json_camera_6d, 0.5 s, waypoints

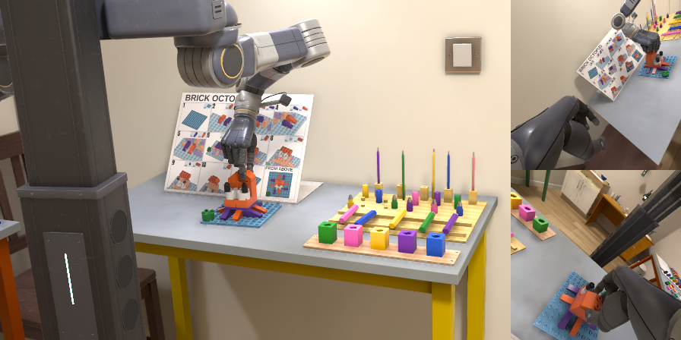R -23 6 1773, 7 96 28, -35 28 -89, 16, tips 15 25 124, 15 66 126, 7 45 62, -10 43 56, -22 42 51. L -494 -181 1816, 8 96 28, -78 23 -59, 12, tips 15 -28 124, 16 -67 126, 6 -43 74, -10 -40 66, -21 -39 59. Base. Camera 600, -7 -96 -27
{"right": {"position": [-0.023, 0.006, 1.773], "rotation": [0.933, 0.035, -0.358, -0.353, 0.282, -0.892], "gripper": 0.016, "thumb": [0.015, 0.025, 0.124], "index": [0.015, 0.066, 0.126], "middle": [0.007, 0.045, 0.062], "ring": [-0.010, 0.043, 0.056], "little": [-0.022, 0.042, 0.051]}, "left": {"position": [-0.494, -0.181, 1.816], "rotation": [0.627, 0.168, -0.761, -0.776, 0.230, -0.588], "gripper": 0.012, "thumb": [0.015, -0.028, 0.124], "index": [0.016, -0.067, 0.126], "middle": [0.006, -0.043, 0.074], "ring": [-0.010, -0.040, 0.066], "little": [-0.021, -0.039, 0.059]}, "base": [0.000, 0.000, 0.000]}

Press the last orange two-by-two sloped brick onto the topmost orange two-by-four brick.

{"right": {"position": [-0.025, 0.008, 1.774], "rotation": [0.929, 0.035, -0.367, -0.362, 0.280, -0.889], "gripper": 0.000, "thumb": [0.016, 0.042, 0.120], "index": [0.017, 0.049, 0.120], "middle": [0.007, 0.044, 0.063], "ring": [-0.010, 0.043, 0.056], "little": [-0.022, 0.042, 0.051]}, "left": {"position": [-0.494, -0.181, 1.816], "rotation": [0.627, 0.169, -0.761, -0.776, 0.230, -0.588], "gripper": 0.013, "thumb": [0.015, -0.028, 0.124], "index": [0.015, -0.066, 0.126], "middle": [0.007, -0.043, 0.074], "ring": [-0.010, -0.040, 0.066], "little": [-0.021, -0.040, 0.059]}, "base": [0.000, 0.000, 0.000]}
